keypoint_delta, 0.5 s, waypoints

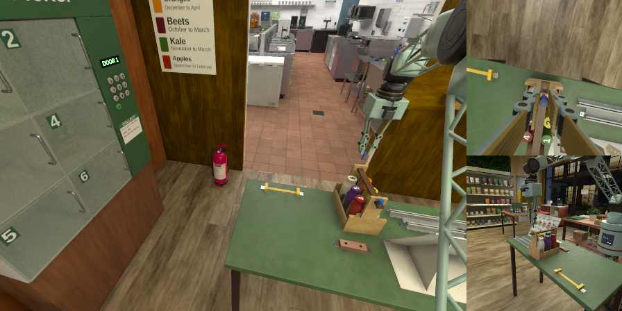R 598 516 786, -1 100 -2, 99 1 -15, 16. Base. Camera 814, 0 57 82, 100 0 0

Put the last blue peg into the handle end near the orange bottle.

R501501505518500501486500507 B500500500
